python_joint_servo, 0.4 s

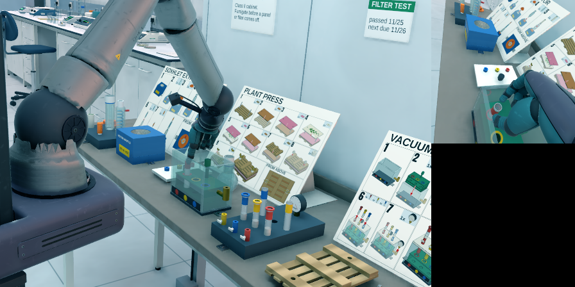R joints -7 45 -3 95 -104 -35 86, 587 169 902, -11 23 -97, 77 64 6, 13, tips 15 27 124, 15 66 126, 6 44 71, -10 41 62, -22 40 56. Torso joints 700. Base. Camera -375 -707 1340, 74 61 -29, 65 -76 7
arm.servo_j([-0.118, 0.791, -0.053, 1.658, -1.809, -0.617, 1.497])
arm.gripper.move(0.013)
arm.move_thumb(0.015, 0.027, 0.124)
arm.move_index(0.015, 0.066, 0.126)
arm.move_middle(0.006, 0.044, 0.071)
arm.move_ring(-0.010, 0.041, 0.062)
arm.move_little(-0.022, 0.040, 0.056)
torso.move(0.700)
base.move(0.000, 0.000, 0.000)

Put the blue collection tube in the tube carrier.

arm.servo_j([-0.128, 0.680, -0.170, 1.653, -1.986, -0.724, 1.647])
arm.gripper.move(0.014)
arm.move_thumb(0.015, 0.026, 0.124)
arm.move_index(0.015, 0.067, 0.126)
arm.move_middle(0.006, 0.044, 0.074)
arm.move_ring(-0.010, 0.042, 0.064)
arm.move_little(-0.022, 0.040, 0.058)
